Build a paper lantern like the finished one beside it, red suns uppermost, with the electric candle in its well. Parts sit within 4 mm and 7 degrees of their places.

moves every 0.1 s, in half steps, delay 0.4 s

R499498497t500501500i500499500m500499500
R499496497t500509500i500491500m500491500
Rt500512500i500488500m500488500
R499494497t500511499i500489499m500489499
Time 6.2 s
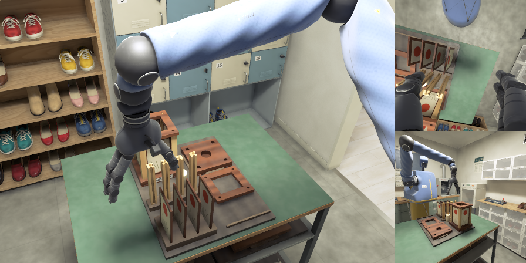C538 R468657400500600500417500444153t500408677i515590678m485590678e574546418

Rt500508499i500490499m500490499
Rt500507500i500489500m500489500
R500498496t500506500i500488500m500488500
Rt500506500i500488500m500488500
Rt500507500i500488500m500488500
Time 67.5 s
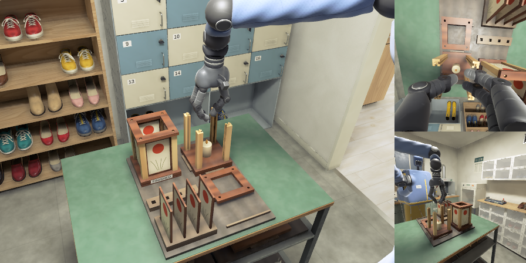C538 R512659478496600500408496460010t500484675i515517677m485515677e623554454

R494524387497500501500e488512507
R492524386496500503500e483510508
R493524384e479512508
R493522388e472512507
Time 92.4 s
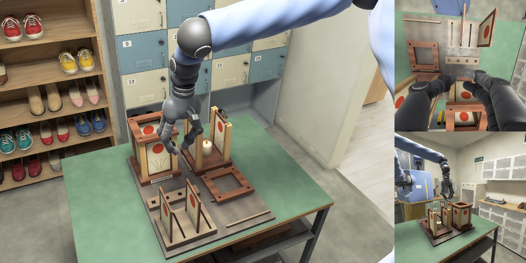C538 R488662437493600499408493461014t500481677i515517678m485517678e603548448

R481520418e452516495
R488524450e466518502
R497522479e481518507
R501510494497500501500
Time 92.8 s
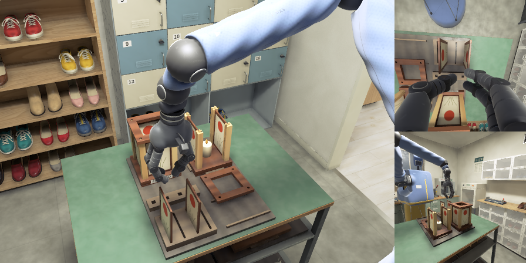C538 R482666412493600499408493461014t500481677i515517678m485517678e591548445

hold
hold
hold
R500512496501500498500
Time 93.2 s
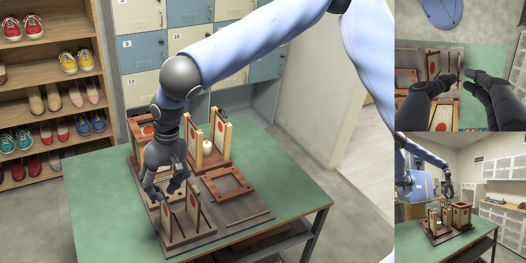C538 R480671402493600498408493461014t500481677i515517678m485517678e584550444

R500526496503500495500
R502530496
R501526498t500504500i500496500m500497500
R503520499t500505500i500495500m500496500
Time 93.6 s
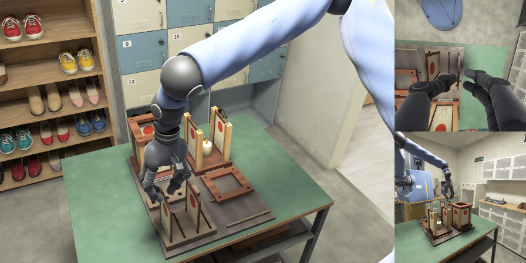C538 R480671403493600497408492461014t500481677i515517678m485517678e584550445

R501514498t500505500i500495500
Rt500505500i500495500m500496500
R498500495t500505500i500495500m500496500
R496498494t500499500i500499500m500496500
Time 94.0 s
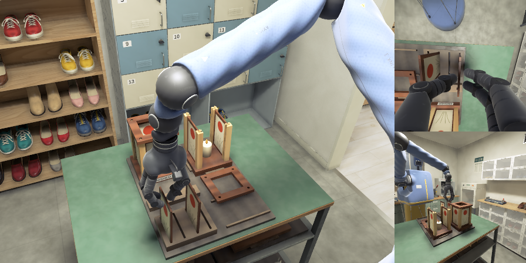C538 R480677402495600498408495461010t500483677i515516678m485516678e580553445

R495498496t500502499i500498499m500499500
Rt500507497i500495498m500497498
Rt500512495i500492497m500495497
Rm500493497
